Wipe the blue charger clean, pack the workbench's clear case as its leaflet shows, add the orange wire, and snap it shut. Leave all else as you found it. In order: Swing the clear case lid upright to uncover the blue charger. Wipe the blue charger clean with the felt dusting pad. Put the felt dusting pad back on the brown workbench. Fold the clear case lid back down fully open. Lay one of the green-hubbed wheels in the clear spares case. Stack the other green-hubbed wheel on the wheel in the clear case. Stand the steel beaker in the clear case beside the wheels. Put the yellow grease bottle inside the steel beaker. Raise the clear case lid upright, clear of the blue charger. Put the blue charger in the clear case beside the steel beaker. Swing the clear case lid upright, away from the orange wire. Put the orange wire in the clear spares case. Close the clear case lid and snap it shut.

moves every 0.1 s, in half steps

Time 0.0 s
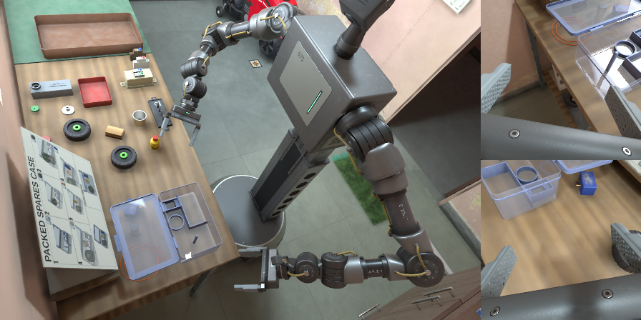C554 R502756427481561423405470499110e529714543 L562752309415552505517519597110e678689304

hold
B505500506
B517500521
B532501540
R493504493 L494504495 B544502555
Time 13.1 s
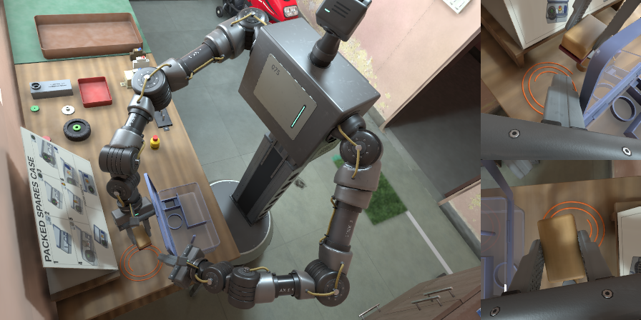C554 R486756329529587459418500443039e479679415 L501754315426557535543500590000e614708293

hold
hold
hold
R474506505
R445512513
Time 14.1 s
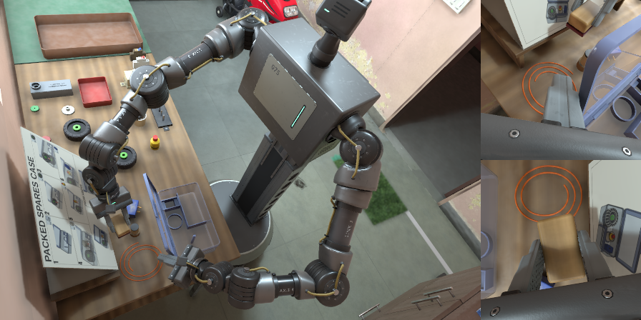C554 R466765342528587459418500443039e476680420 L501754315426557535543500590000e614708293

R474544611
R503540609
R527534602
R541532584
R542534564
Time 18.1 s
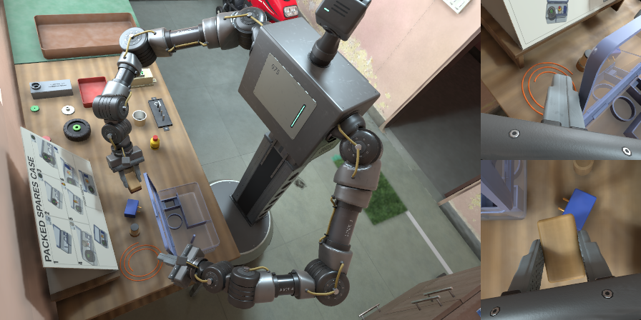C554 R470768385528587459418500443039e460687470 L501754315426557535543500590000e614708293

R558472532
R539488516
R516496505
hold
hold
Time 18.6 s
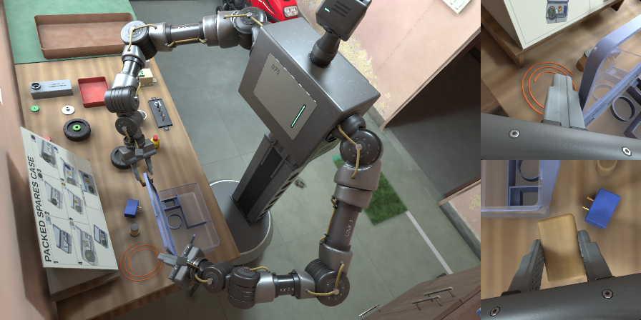C554 R478764389529587459418500443039e460687476 L501754315426557535543500590000e614708293

hold
R491494514500516500500
R478488528500534500500
R467484546500552500500
R460482554499560498500 L496500501
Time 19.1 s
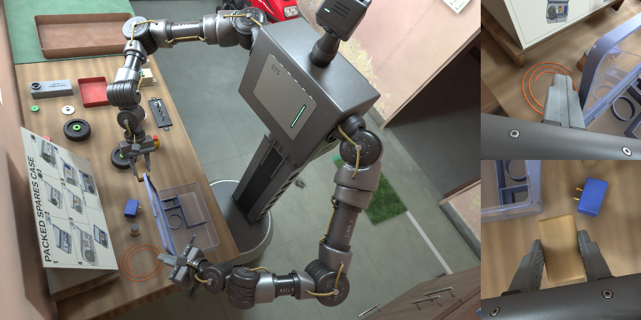C554 R474763393520587455408500460039e461687485 L501754315426557535543500590000e614708293

R458480561500564500500 L478514491
R455478560500566500500 L460530482
R455480560500566500500 L449550475
R453484561500568500500 L451562477
R456490562500566500500 L461572481
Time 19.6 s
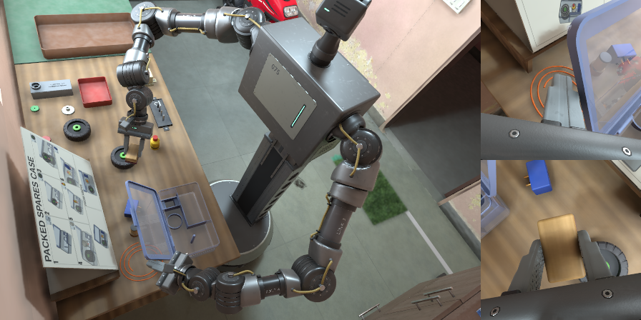C554 R464758408493587451401500514039e464684503 L492762311426557535543499590000e603709296

R457492564500566500500 L469576485
R458496565500566500500 L481582491
R458500565500566500500 L489582495
R458506565501566502500 L499570498
R458510565501566502500 L504554499498498501500
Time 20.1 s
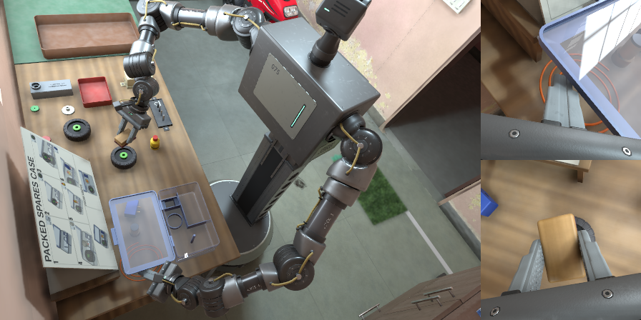C554 R453757424468587462424501565039e467683512 L487781309426557535543500590000e592713304

R458516568500568500500 L518532497
R458518568500568500500 L531512492
R461522568500568500500e496502488 L544484482
R464524566501566502500 L551464478e566498472
R466526565503566500500 L549438476
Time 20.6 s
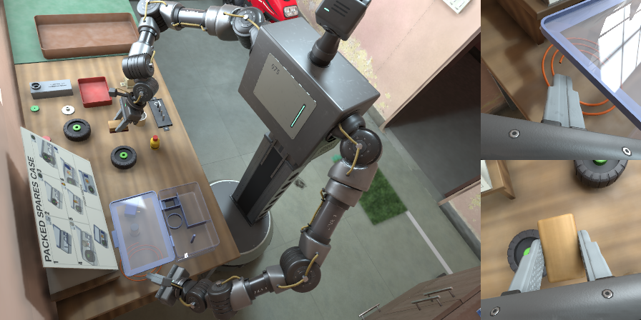C554 R443762441452587485471501596039e467683512 L495782306426557534542500591000e600714301

R469532560502564499500 L543424481
R472544553500556500500 L531420485
R479558545500544500500 L521434492
R485578531500526500500 L511458495
R493590515
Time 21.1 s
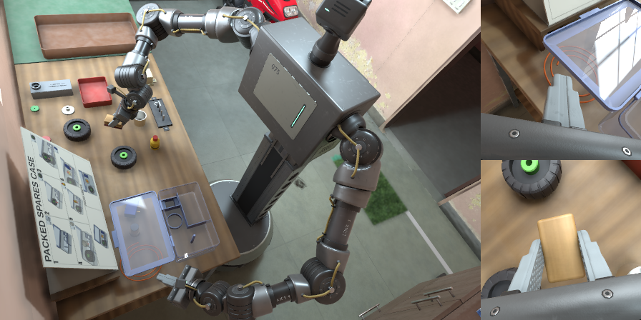C554 R437774453451587506513500599039e468689507 L502766303426557534542501591000e612709294

R499586506 L500498500
R500570500
R502552499
R502536499
R502520499
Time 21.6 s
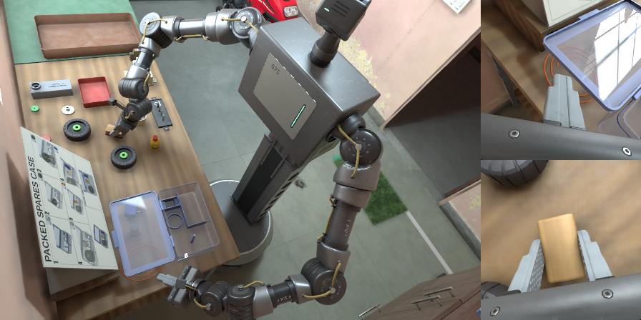C554 R437791454451587506513500599039e471696506 L502766303426557534542500591000e612709294

hold
R500500500
hold
hold
R500500500500500500519
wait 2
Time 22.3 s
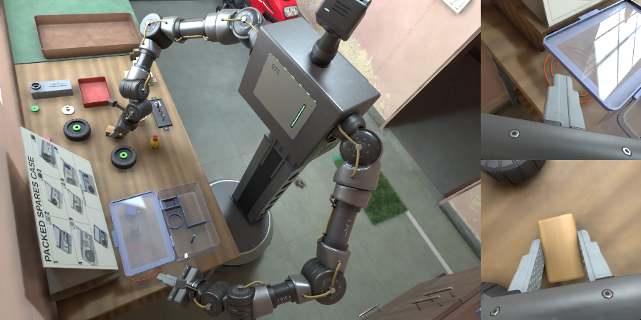C554 R437791453451587506513500599044e471696506 L502766303426557535542500591000e612709294

hold
hold
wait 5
R500492500
R500480500
R500460500e490480503
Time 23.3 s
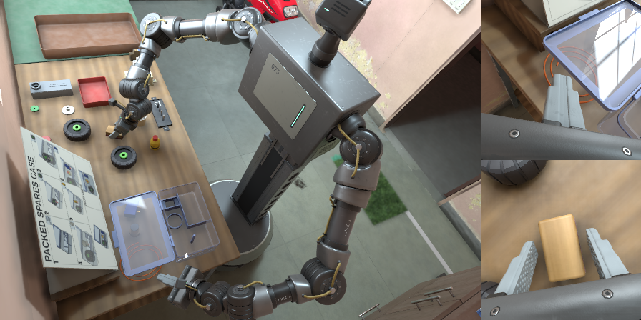C554 R437790453451587506513500599058e471696507 L502766303426557535542500591000e612709294

R500438500
R502418499
R504408495
R511410482502492499500
R523420461502478493500e475464476
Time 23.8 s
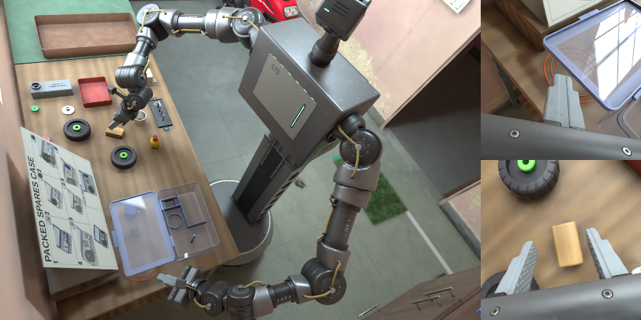C554 R438771452450587505511501599058e468688508 L502766303426557535542500591000e612709294

R539442434503464490500e468456459
R550466416503456488500e463454446
R559490407503450488500e471470440
R560510406503450488500e481496444
R554520418502454489500
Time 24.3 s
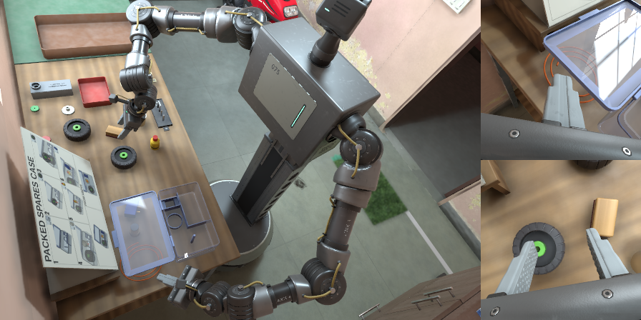C554 R449764433459591491475499597058e461681496 L502766303426557535542500591000e612709294

R543522436500464490500
R528514460500476493500
hold
R504502495
hold
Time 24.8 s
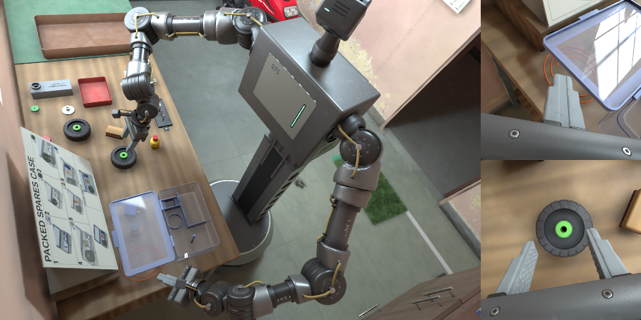C554 R455767424466593484458500591058e461684491 L502766303426557535542500591000e612709294

hold
R497522500500500500481
R493548500
R490566500
R489566498
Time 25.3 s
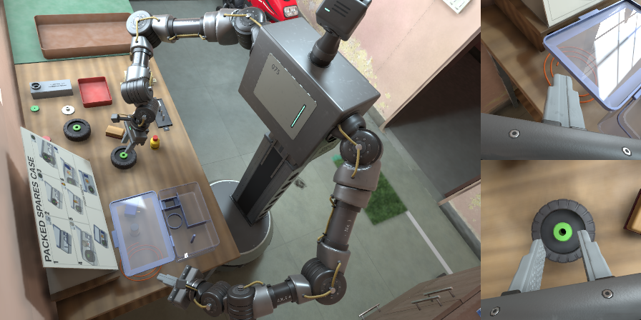C554 R454775424466593485458500591039e462688492 L502766303426557535542500591000e612709294

R489560495
R489552495
R492542496
R496530498
R500516500
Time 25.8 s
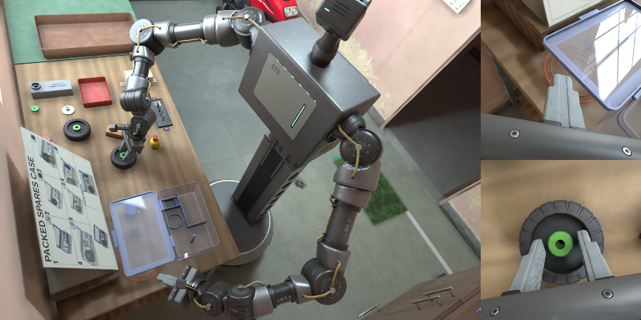C554 R452787423466593484458500591039e465694491 L502766303426557535542500591000e612709294

hold
hold
hold
R502500499500500500461
hold
hold
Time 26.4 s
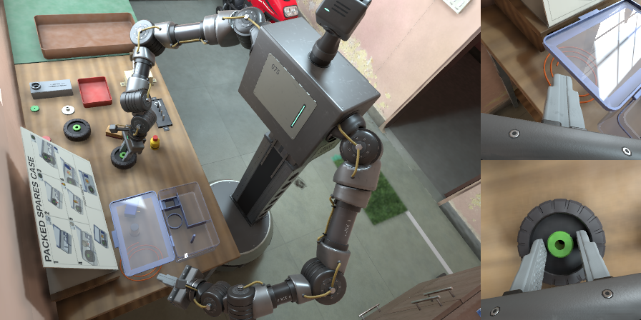C554 R452788423466593484458500591029e465694491 L502766303426557535542500591000e612709294

hold
hold
hold
R500472500
R500442500
R499410498e477452502
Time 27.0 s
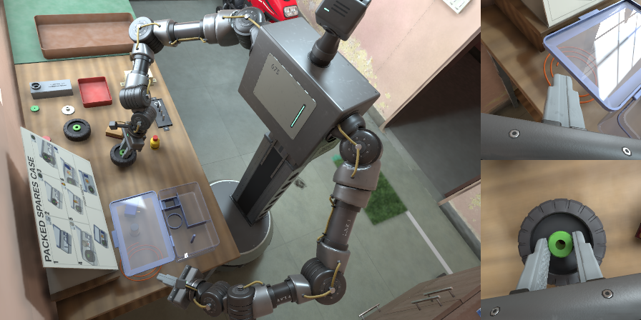C554 R452781423466593484458500591028e464692491 L502766303426557535542500591000e612709294

R503400498e474446495
R514398485500496500500e475446479
R529408472502488499500
R548428447502468499500e479460451
R565452430500450500500e485468442
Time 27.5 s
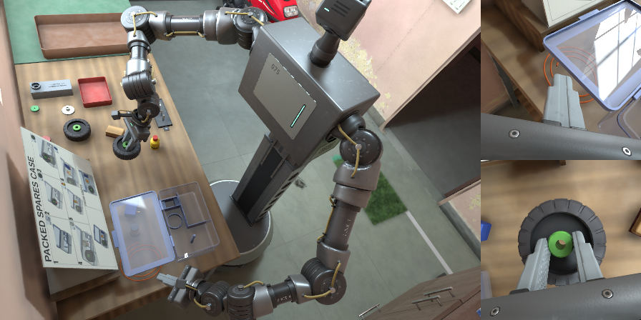C554 R459759416469593480446500584028e459680486 L502766303426557535542500591000e612709294

R580472416500440500500e489480434
R587482412500438500500e497498428
R590488409500440500500
R590492409500440500500
R590496409500440500500
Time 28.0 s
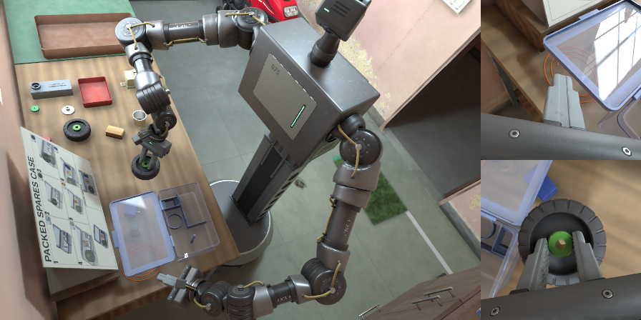C554 R480756394482593467411500546028e458679469 L502766303426557535542500591000e612709294

R591500411499440498500
R589504412499440498500
R589506412499442498500
R589510415500442500500
R591514414500440500500e534512411
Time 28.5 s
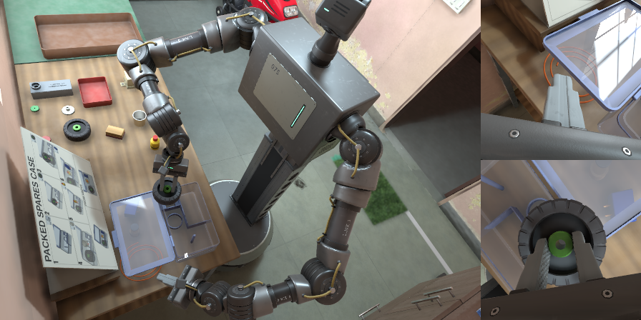C554 R502758373501593463400500498028e463684448 L502766303426557534542500591000e612709294

R589514415500440500500e537506411
R586512417497444500500e541504413
R573510434497452500500
R552508452500466500500
R527504475500482500500
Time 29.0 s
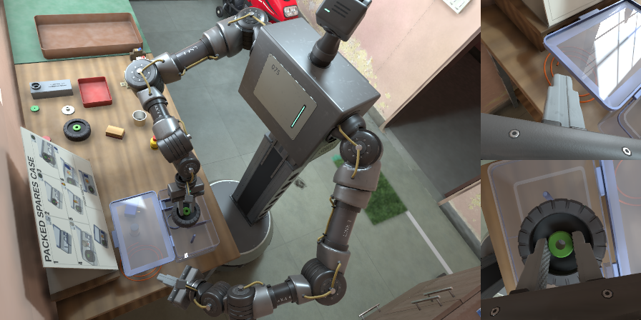C554 R519760356515593466409500459028e472685429 L502766303426557535542500591000e612709294

hold
R501500502
hold
hold
R513500478
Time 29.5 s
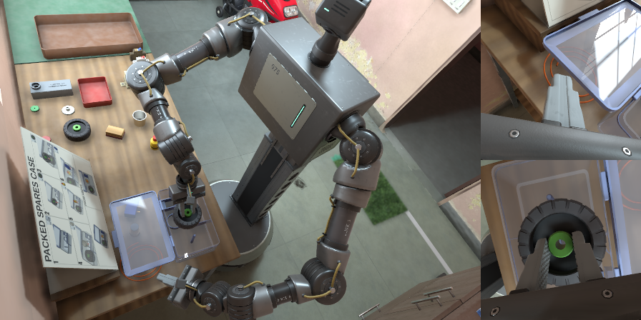C554 R520761356516593466409500458028e473685428 L502766303426557535542500591000e612709294

R528502457500502500500
R539504442500506500500
R539506442
R530506453500504500500
R519508469
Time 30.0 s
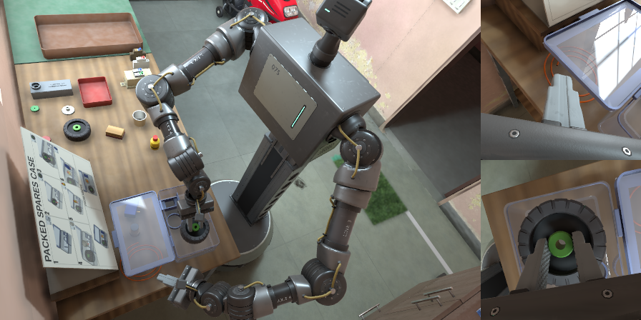C554 R528762343515593466408500461028e481686416 L502766303426557535542500591000e612709294

R509516486
R502524496
R500526500
R500524500
R500528500
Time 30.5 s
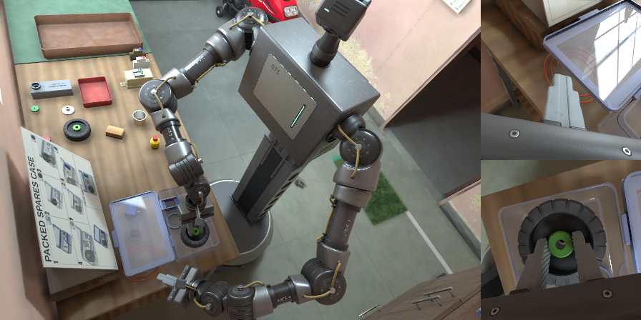C554 R528768342515593466408500461028e484688415 L502766303426557535542500591000e612709294

R500538500
R501552502
R501560502
R501564502
R498560501
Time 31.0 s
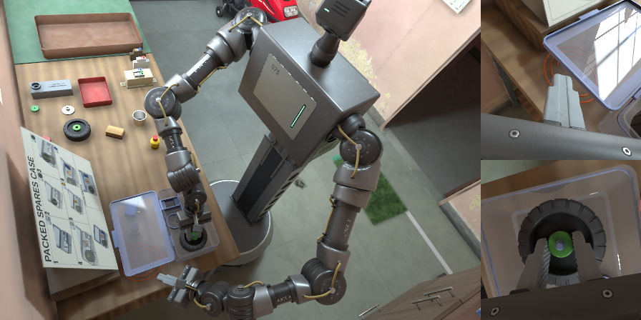C554 R529781342515593466408501461028e488695416 L502766303426557535542500591000e612709294

R500546500
R498530501498500501500
R500514500
hold
hold
R500500500500500500510
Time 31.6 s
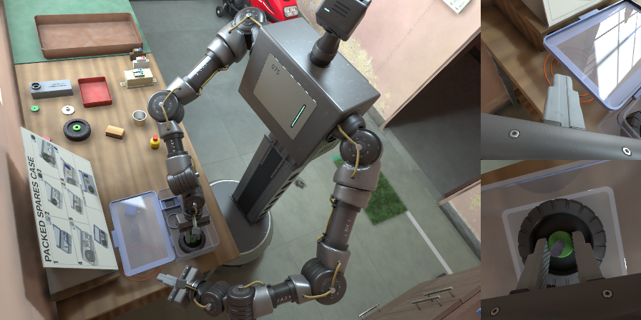C554 R528787342514593465408500461028e490699416 L502766303426557535542500591000e612709294

hold
hold
hold
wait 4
R500498500
R500484500
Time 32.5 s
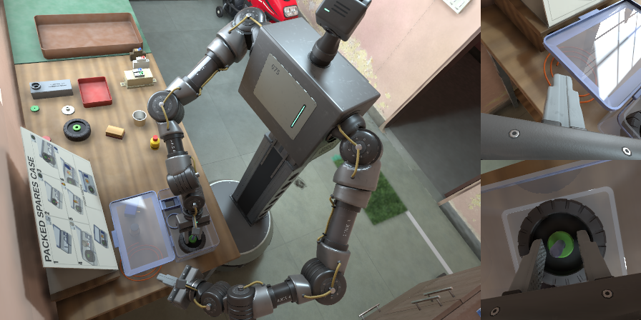C554 R528787342515593465408500461038e490699416 L502766303426557535542500591000e612709294

R500464500
R498434501
R495414506500502500500
R475410523500510500500
R449424542498520501500
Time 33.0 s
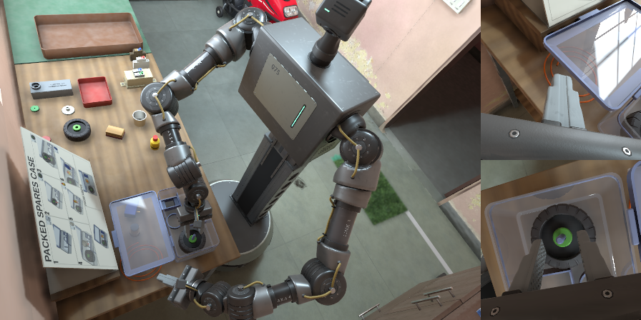C554 R527771343514593465407500463038e484691417 L502766303426557535542500591000e612709294

R424452563498530501500
R410478576498536501500
R403492584498540501500
R404496583496540501500
R404494583496540501500
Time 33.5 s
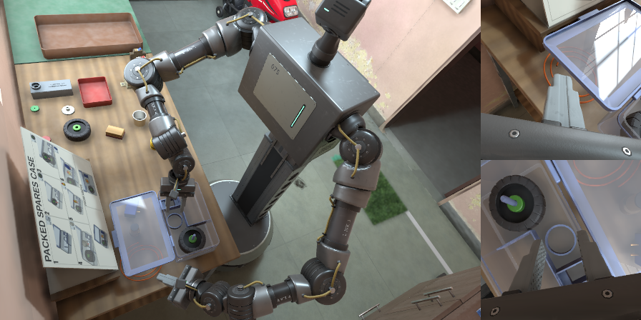C554 R506764361501592460400498492038e469689438 L502766303426557535542500591000e612709294

R406494581498538501500
R403494584498538501500
R404494583497538502500
R403496584497540502500
R404494583497540502500
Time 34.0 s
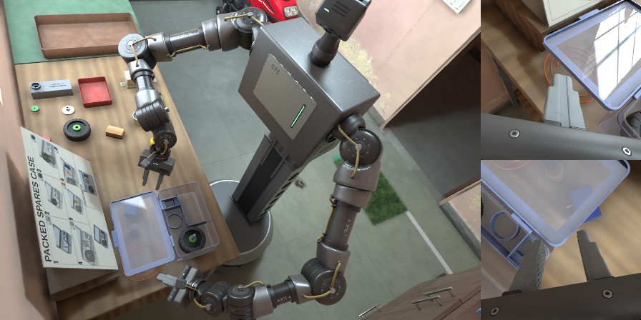C554 R482763381487591460403497525038e461687462 L502766303426557535542500591000e612709294

R404496583498538501500
R404498583497538502500
R403502584497540502500
R404504585497540502500
R404506585497540502500e504482576
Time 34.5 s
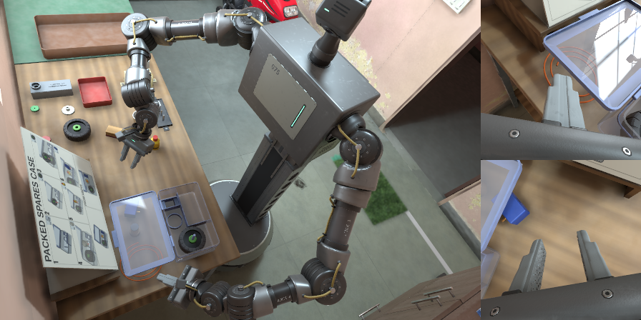C554 R459762401473589464417497556038e460684485 L502766303426557535542500591000e612709294

R404508585497538502500
R404508585497538502500
R407508586498538501500
R407508586497540502500
R407508586497540502500
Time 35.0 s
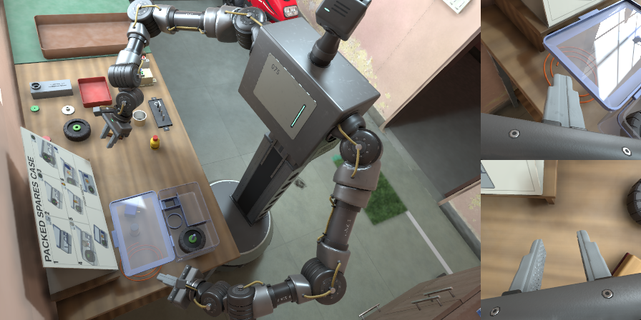C554 R436764422461588473439498579038e462680501 L502766303426557535542500591000e612709294

R405510587497540502500
R405508584497538502500
R408508585497538502500
R411506582497538502500e502488516
R430506566498530501500e500492507
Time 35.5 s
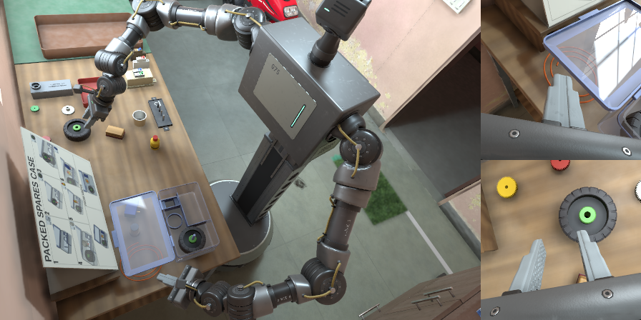C554 R413767443453587485468500595038e464678508 L502766303426557535542500591000e612709294

R448504548498522501500
R475502526
hold
R500498500
hold
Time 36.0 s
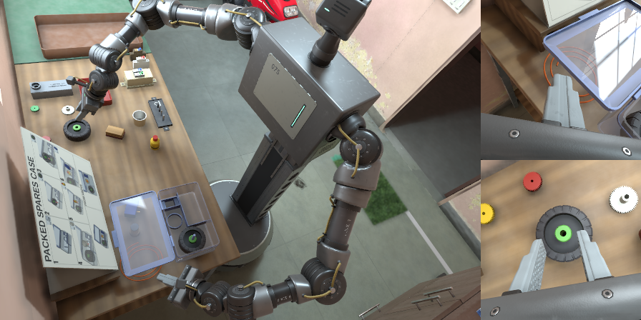C554 R406767450451587489478500597038e464678509 L502766303426557535542500591000e612709294

hold
hold
R496524498
R490548497
R488566497
R484564495
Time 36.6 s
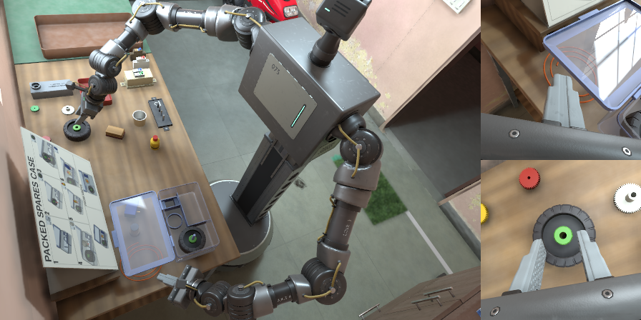C554 R404774449451587488478500597038e464682505 L502766303426557535542500591000e612709294

R486562498
R488554497
R493540498
R496528498
R498516501
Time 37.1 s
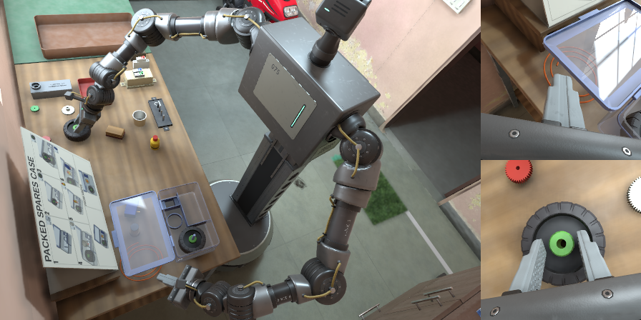C554 R402787448451587489478500597038e465689499 L502766303426557535542500591000e612709294

hold
hold
hold
R500500500500502500462
hold
hold
